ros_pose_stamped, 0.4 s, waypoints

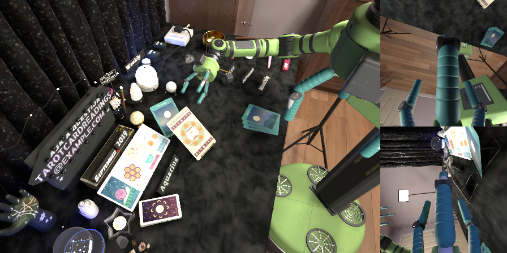R 495 -411 130, 74 65 -17, 24 -50 -83, 70. L 477 18 456, 0 0 -100, 0 -100 0, 102. Camera 733 127 715, -23 -56 -80, -91 40 -2
right_pose: {position: {x: 0.4946, y: -0.4106, z: 0.1301}, orientation: {x: -0.758, y: 0.109, z: -0.418, w: 0.489}}
right_gripper: {position: 0.0697}
left_pose: {position: {x: 0.4766, y: 0.0184, z: 0.4564}, orientation: {x: 1.000, y: 0.001, z: 0.000, w: 0.001}}
left_gripper: {position: 0.1020}

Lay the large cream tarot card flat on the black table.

right_pose: {position: {x: 0.5066, y: -0.4006, z: 0.0981}, orientation: {x: -0.757, y: 0.113, z: -0.419, w: 0.488}}
right_gripper: {position: 0.0368}
left_pose: {position: {x: 0.4768, y: 0.0182, z: 0.4563}, orientation: {x: 1.000, y: 0.001, z: 0.000, w: 0.001}}
